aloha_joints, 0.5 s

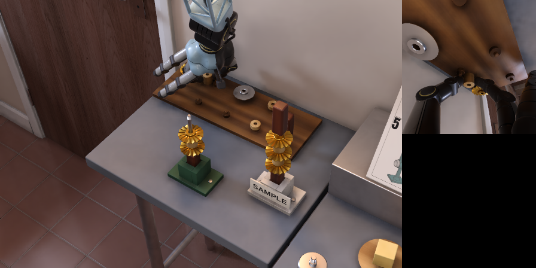R joints 37 90 35 81 -48 14 -135, 781 -54 897, 23 33 -91, -82 57 0, 21, tips 0 -24 176, 30 125 157, 0 21 178, -30 124 157. Torso joints 914. Camera -74 -903 1952, 48 50 -73, 68 -73 -6
[0.648, 1.568, 0.603, 1.421, -0.832, 0.250, -2.355, 0.14, 0.000, -0.024, 0.176, 0.030, 0.125, 0.157, 0.000, 0.021, 0.178, -0.030, 0.124, 0.157, 0.914]

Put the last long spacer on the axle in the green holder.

[0.656, 1.508, 0.586, 1.488, -0.824, 0.227, -2.319, 0.02, 0.000, -0.016, 0.173, 0.030, 0.111, 0.168, 0.000, 0.007, 0.174, -0.030, 0.110, 0.168, 0.914]
